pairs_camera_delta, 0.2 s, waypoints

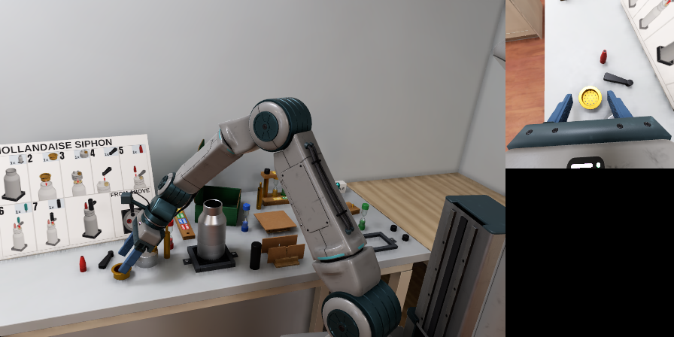R -322 227 1076, -61 78 15, -28 -38 88, 66. Base. Camera 689, 7 -92 -38

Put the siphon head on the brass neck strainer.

position x=-9 y=+14 z=+3
